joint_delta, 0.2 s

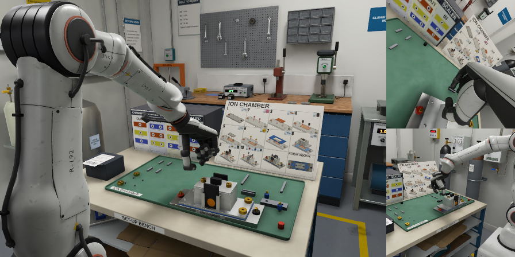R joints -6 4 112 -44 43 26, 622 -4 108, -8 -17 -98, 97 -22 -4, 16, tips 24 40 154, 25 93 156, 9 62 105, -14 57 94, -30 55 85. Torso joints 439. Base. Camera -169 -343 491, 88 40 -27, 40 -91 -3

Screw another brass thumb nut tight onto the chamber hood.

R412548454388603630500t500500500i500499499m500500500r500500500l500501500 B500500500
